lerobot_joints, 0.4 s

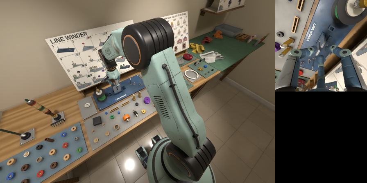R joints -6 29 88 -2 52 8, 534 54 119, 3 -1 -100, 100 -2 3, 25, tips 0 -21 146, 18 10 146, -18 10 147. Torso joints 246. Base. Camera 37 171 669, 50 -32 -80, -53 -85 0
{"j1.pos": -6.1, "j2.pos": 29.0, "j3.pos": 88.0, "j4.pos": -2.4, "j5.pos": 52.5, "j6.pos": 8.4, "grip.pos": 17, "thumb_x.pos": 0.0, "thumb_y.pos": -20.5, "thumb_z.pos": 146.5, "index_x.pos": 17.6, "index_y.pos": 10.3, "index_z.pos": 146.2, "middle_x.pos": -17.5, "middle_y.pos": 10.2, "middle_z.pos": 146.7, "t1.pos": 245.8, "forward.pos": 0.0, "left.pos": 0.0, "turn_left.pos": 0.0}

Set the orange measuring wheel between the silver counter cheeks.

{"j1.pos": -6.6, "j2.pos": 26.5, "j3.pos": 91.9, "j4.pos": -2.6, "j5.pos": 51.0, "j6.pos": 9.1, "grip.pos": 29, "thumb_x.pos": 0.0, "thumb_y.pos": -32.5, "thumb_z.pos": 146.5, "index_x.pos": 28.6, "index_y.pos": 16.3, "index_z.pos": 146.2, "middle_x.pos": -28.5, "middle_y.pos": 16.2, "middle_z.pos": 146.7, "t1.pos": 245.8, "forward.pos": 0.0, "left.pos": 0.0, "turn_left.pos": 0.0}
